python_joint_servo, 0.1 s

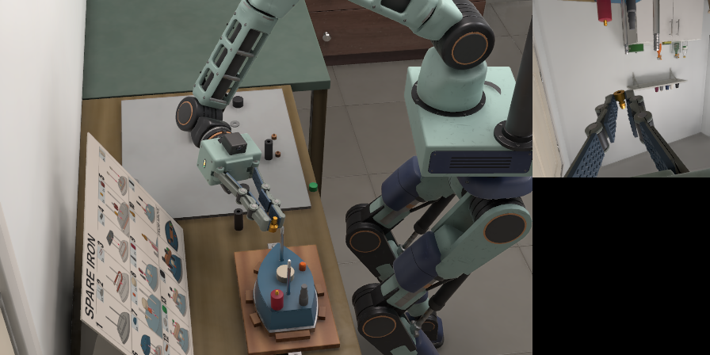R joints -11 53 7 96 76 88 22, 402 399 994, -45 89 -6, -87 -46 -18, 15. Torso joints 321. Base. Camera 419 1418 1988, -1 -75 -66, -100 1 1
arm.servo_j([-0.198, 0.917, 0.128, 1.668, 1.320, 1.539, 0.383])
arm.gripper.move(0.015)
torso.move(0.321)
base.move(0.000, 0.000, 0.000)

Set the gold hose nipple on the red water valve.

arm.servo_j([-0.230, 0.967, 0.170, 1.636, 1.384, 1.529, 0.504])
arm.gripper.move(0.007)
